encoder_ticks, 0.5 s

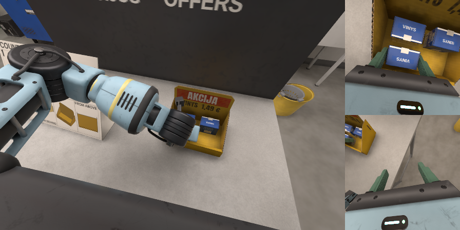R joints 145 107 -104 136 -87 68 0, 385 -396 1000, 51 29 -81, 50 -87 1, 80. L joints 115 19 -109 117 -131 79 103, 470 37 835, 49 -2 -87, -6 -100 -1, 76. Torso joints 400. Base. Head 12 52. Camera 190 16 1297, 60 13 -79, 21 -98 0
3694,3267,863,3593,1056,2825,2047,80,3357,2268,809,3377,562,2946,3224,76,400,0,0,2048,2184,2641

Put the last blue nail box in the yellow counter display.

3692,3267,861,3593,1054,2823,2047,80,3437,2318,866,3466,655,2988,3203,76,401,0,0,2048,2184,2641
